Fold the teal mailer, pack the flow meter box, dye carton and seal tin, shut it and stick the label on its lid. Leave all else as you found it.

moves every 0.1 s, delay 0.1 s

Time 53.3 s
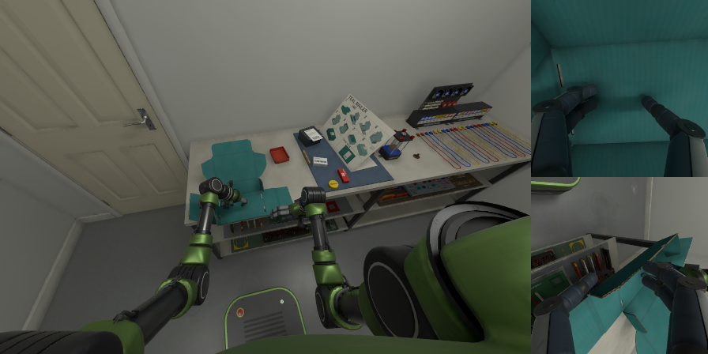C551 R516694347425566500434426487062t500460645i512540647m488539647e552656260 L459703368496598517600503507061t500540645i512462646m488462646e444649271 E488552

hold
hold
Lt500510501m500489502
R499501502
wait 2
R500501501
Lm500488501
hold
R497500504 Lt500510502
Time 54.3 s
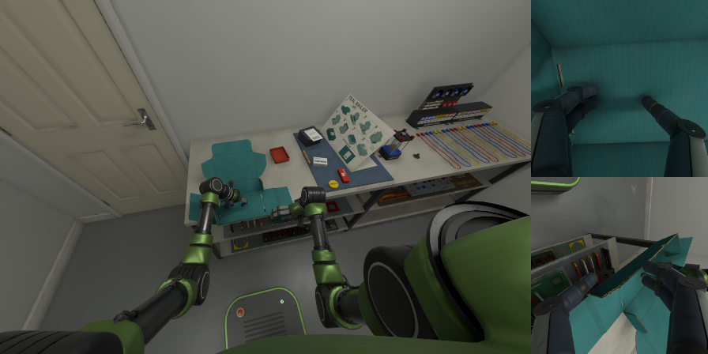C551 R516694347425566500434426487062t500460645i512540647m488539647e552656260 L459703368496598517600503507061t500540645i512462646m488462646e444649271 E488552

R492497508
R486494517 Lt500511502
R481490527 Lm500489501
R476488534 Lt500511501
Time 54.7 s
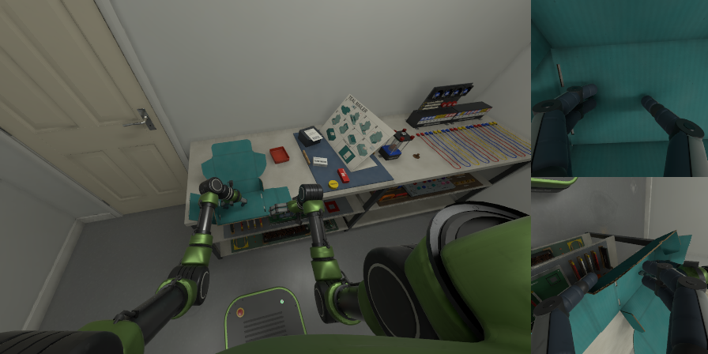C551 R512692350425566500434426487062t500460645i512540647m488539647e551656263 L459703368496598517600502507062t500540646i512462646m488460647e444649271 E488552

R472487536 Lm500490501
R466489531
R459493521
R455499509 Lm500491501
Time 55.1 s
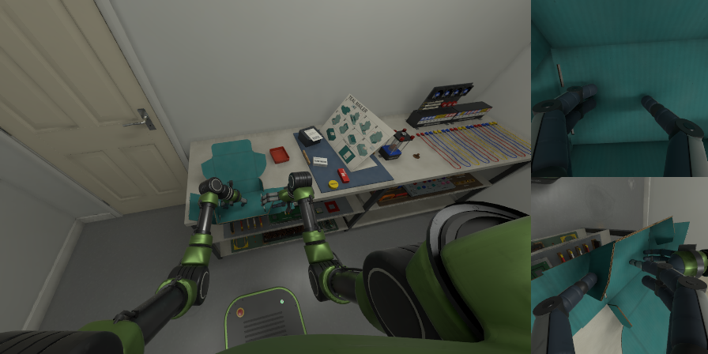C551 R504688360425566499434426487063t500460645i512540647m488539647e549655276 L459703368497598517600502507062t500540646i512462646m488460647e444649271 E488552

R454507498
R459514488500500500500t500501501 Lt500511500
R466518479
R476517478
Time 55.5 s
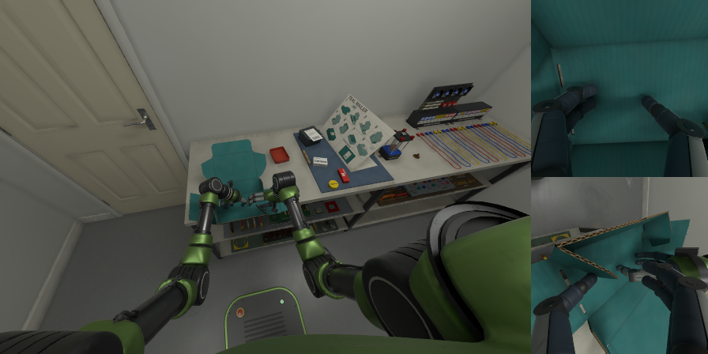C551 R487690360425567499434426487062t500460646i512540647m488539647e545654279 L459703368496598517600502507062t500540646i512462646m488460647e444649271 E488552

R486512484 Lm500491501
R498503497
R509493510 Lm500492502
R523484519t500500499
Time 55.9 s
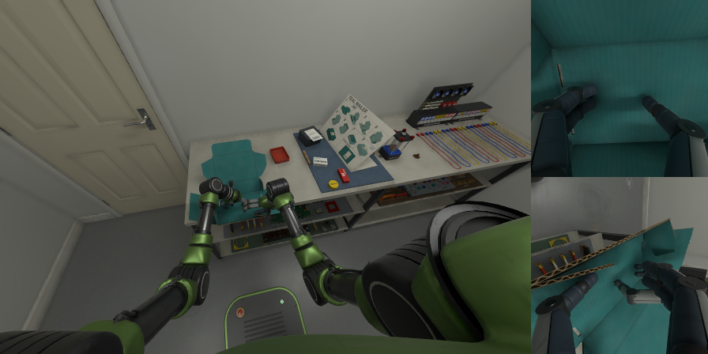C551 R482693355425567500434426487062t500461646i512540647m488539647e545655275 L459703368496598517600503507062t500540645i512462646m488460647e444649271 E488552

R537479521t500499499
R550482515500502501500
R560490505500505503500
R566502494499510506500 Lm500492501
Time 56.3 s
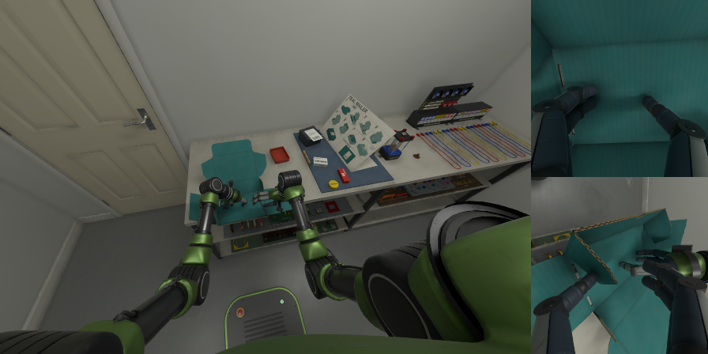C551 R496687361425566501435425488062t500460645i512540647m488539647e547654278 L459703367496598517600503507063t500541645i512462646m488460647e444649271 E488552

R568512486499516509500
R564524484500519510500
R556537485500519511500 Lt500510501
R541542496500516509500
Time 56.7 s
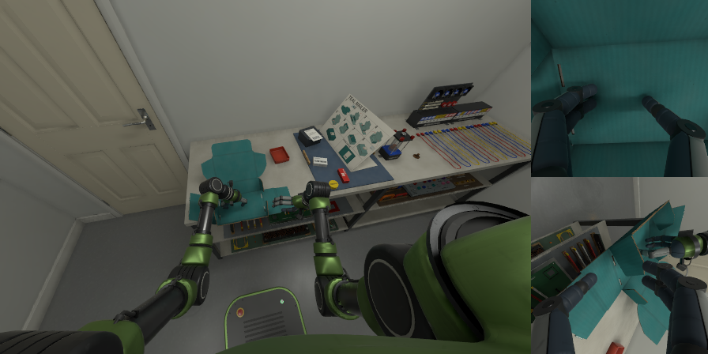C551 R519691357419557515442419500063t500460645i512540647m488539647e552656266 L459703368496598517600503507063t500541645i512462646m488460647e444649271 E488552

R524540512500511506500 Lt500509501m500493501
R508525527500506503500
R497506535
R491485531
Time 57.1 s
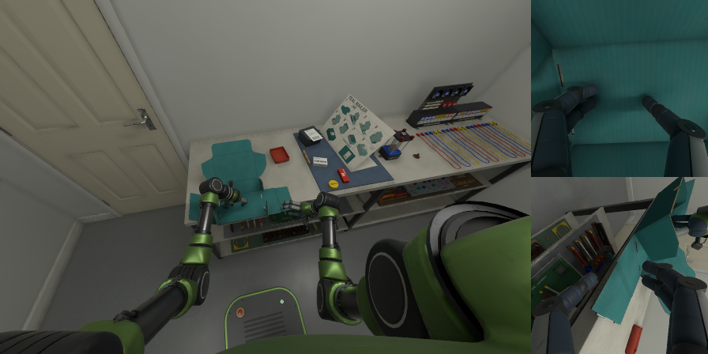C551 R528703362417550525449414507063t500460645i512540647m488539647e552656263 L459703368496598517600503507063t500540645i512462646m488460647e444649271 E488552

R488465520
R484453508 Lm500494501
R479447500
R470449496
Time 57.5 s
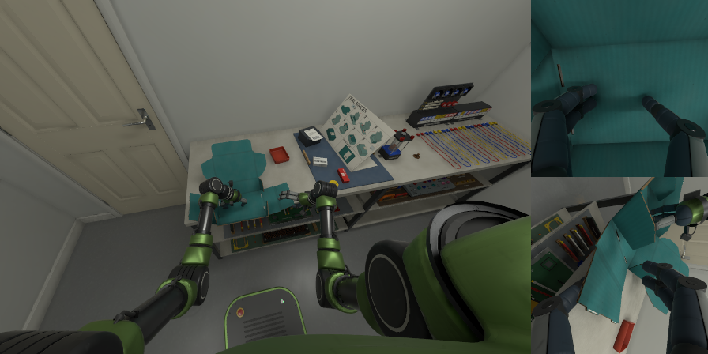C551 R523691368418551526449414507064t500458645i512540647m488539647e553656270 L459703368496598517600503507062t500540645i512462646m488460647e444649271 E488552

R462453493500500500500t500502501
R455461492t500503501
R449470490 Lm500495501
R450480491
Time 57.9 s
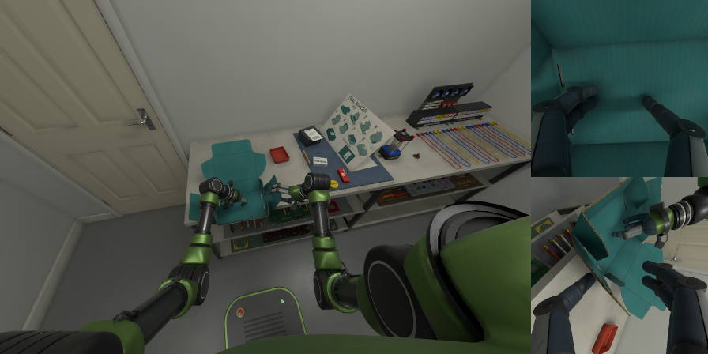C551 R510675365419552526448415507064t500458646i512540647m488539647e551656270 L459703368496598517600503507063t500540645i512462646m488460647e444649271 E488552

R458488492t500503500
R480496497
R510504503t500503499
R536513507 L500514498
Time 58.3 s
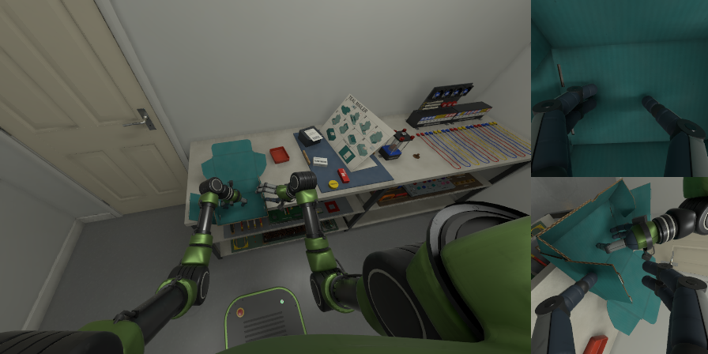C551 R498670362418552526448415507062t500460646i512540647m488539647e550655270 L459703368496598517600503507063t500541645i512462646m488460646e444649271 E488552

R553523508t500501499 L500513498m500495501
R557531502 L500508498
R553536491t500499500 L500501498
R542533481t500498500 L501496498t500508501m500496501
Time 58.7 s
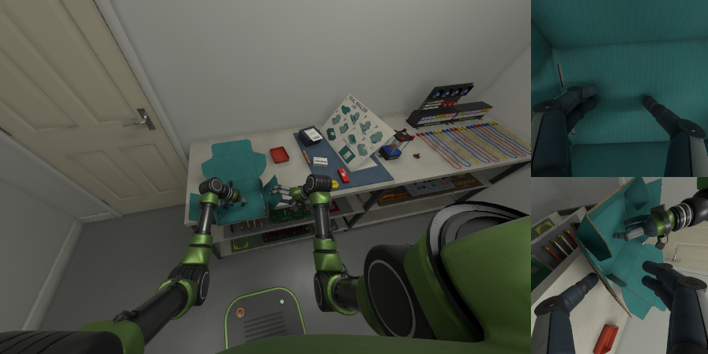C551 R515678364418551526449414507060t500462645i512540647m488539647e552656268 L459703367496598517600503507063t500541646i512462646m488460647e444649270 E488552

R529525477 L501492498
R517515480 L501491498t500496500i500503500m500503500
R507507487 L500493498t500483498i500509499m500510499
Lt500474495i500516497m500517497
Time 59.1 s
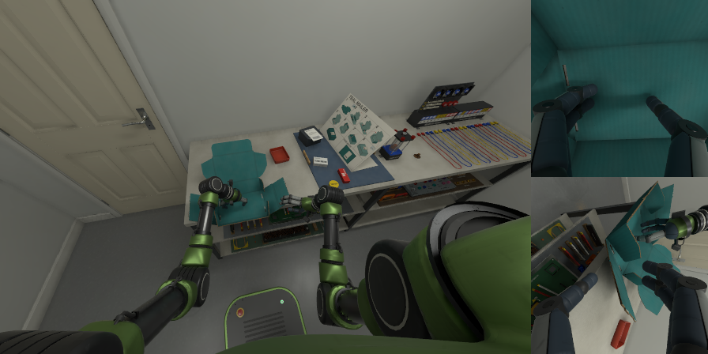C551 R526687356418551526449414507062t500460645i512540647m488539647e552656259 L459701366495598517600504507067t500545646i512463646m488458647e444649269 E488552

Lt500475494i500515497m500518496
Lt500508501i500491501m500495500
hold
hold
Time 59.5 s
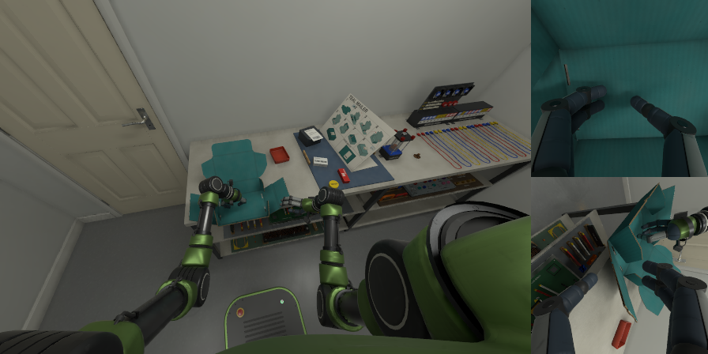C551 R526687356418551526449414507062t500460645i512540647m488539647e552656258 L459701366495598517600504507043t500529644i512470646m488469646e444649269 E488552

hold
R500499497 L499499499
R500499497
R500499497 L499500500
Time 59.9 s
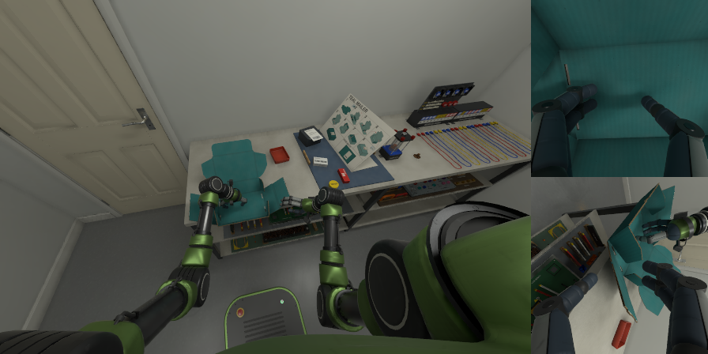C551 R526687356418551526449414507062t500460645i512540647m488539647e552656258 L459701366495598517600504507062t500540646i512461646m488461646e444649269 E488552

hold
hold
hold
R499498496498504504500t500505501i500495500m500495500 L495492499501498499500t500495500i500505500m500505500
R497495494495509508500t500512501i500488500m500488500 L488482499501495499500t500488500i500512500m500512500
